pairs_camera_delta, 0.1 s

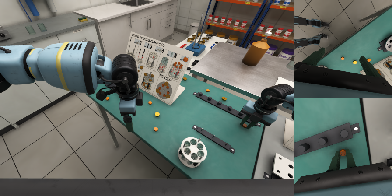R 485 130 624, 1 68 73, 70 52 -49, 19. L -59 68 499, 1 68 73, 1 -73 68, 110. Base. Head 0 47. Camera 562, 0 -68 -73

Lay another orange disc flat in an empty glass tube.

R: position x=-2 y=-4 z=-6 grip=-19 | base forward=+0 left=+0 turn_left=+0.0
